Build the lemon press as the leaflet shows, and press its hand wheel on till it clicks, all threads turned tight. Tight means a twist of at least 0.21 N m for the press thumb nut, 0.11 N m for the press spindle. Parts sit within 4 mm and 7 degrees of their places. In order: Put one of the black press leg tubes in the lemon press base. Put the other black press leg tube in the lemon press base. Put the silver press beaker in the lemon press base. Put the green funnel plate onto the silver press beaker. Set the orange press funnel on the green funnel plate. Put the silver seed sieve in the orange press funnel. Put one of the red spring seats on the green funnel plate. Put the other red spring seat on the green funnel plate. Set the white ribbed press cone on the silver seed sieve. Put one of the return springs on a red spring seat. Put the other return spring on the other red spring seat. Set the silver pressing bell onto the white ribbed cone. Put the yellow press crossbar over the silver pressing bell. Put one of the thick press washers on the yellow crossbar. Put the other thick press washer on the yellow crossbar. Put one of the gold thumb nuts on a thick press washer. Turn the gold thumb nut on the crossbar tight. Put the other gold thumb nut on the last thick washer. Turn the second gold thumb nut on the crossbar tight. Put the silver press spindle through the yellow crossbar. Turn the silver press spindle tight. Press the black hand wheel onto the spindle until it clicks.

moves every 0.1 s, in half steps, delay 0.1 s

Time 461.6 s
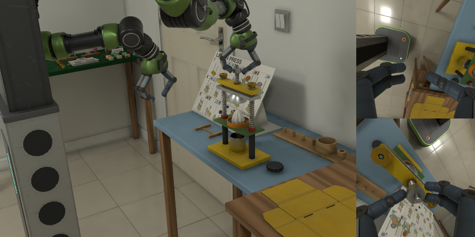C521 R542596609478598499402478499031t500475629i512523630m488523631e499529532 L474604579500600500582500557035t500527630i512475631m488475631e373548567

R501498497501372497500
R501498497502400499500
R501498497502438499500
R501498497502468499500
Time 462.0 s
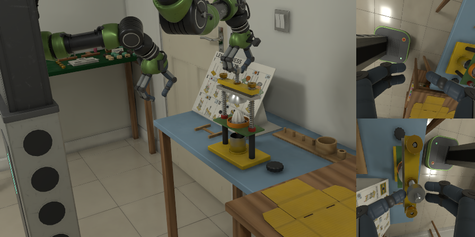C521 R542596609483598486425478438031t500475629i512523630m488523631e498532529 L474604579500600500582500557035t500527630i512475631m488475631e373548567

hold
hold
hold
hold
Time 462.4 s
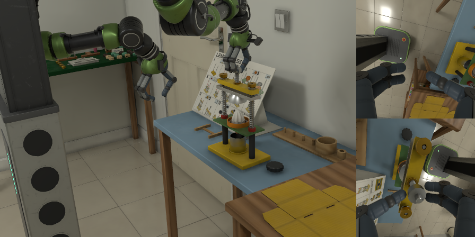C521 R542596609487598484439479424031t500475629i512523630m488523631e499533528 L474604579500600500582500557035t500527630i512475631m488475631e373548567

R499498496500502500500t500505500i500495500m500495500
R499498496500506500500
Rt500505500i500495500m500495500
R499498496500510500500t500499500i500495500m500499500
R499498496500528500500t500502499i500499499m500498499
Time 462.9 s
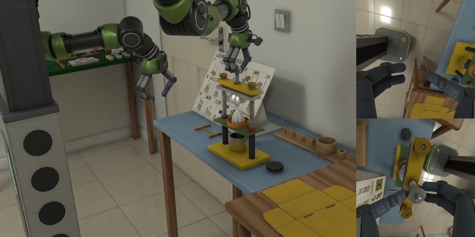C521 R542596609486598484437479425025t500479630i512520631m488520631e499533528 L474604579500600500582500557035t500527630i512475631m488475631e373548567

R499500496500552500500t500506497i500497498m500496498
R499500496500586500500t500509495i500496497m500494497
R499500496500616500500t500507497i500497499m500496498
R499498496500638500500t500507497i500497499m500495498
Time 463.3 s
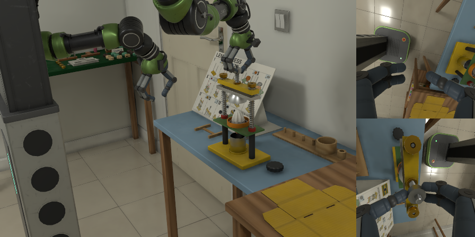C521 R542596609482598487422478442023t500479629i512518630m488520630e498532529 L474604579500600501582500557035t500527630i512475631m488475631e373548567

R499498496499648498500t500507497i500496499
R499498496499652498500t500508496i500495498m500494497
R499498498499652498500
R499498498499652498500
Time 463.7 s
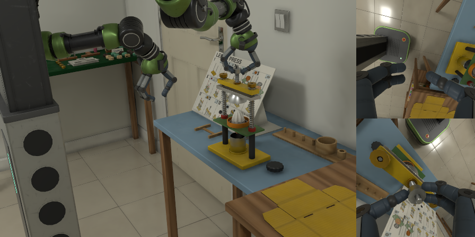C521 R542596609479598506405478524023t500479629i512518630m488519630e499529532 L474604579500600501582500557035t500527630i512475631m488475631e373548567

R499498498499652498500m500494498
R499498498500652500500
R499498498498652501500
R499498498498652501500
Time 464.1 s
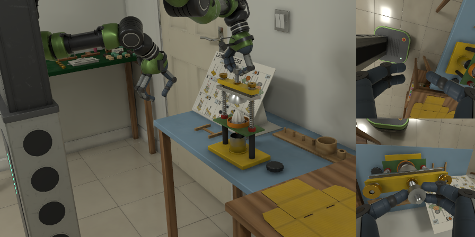C521 R542597609490598520454478586022t500480628i512518630m488519630e501522537 L474604579500600501582500557035t500527630i512475631m488475631e373548567

R499498498498652501500
R501498497500652500500
R501498497501652502500
R501498497501652502500
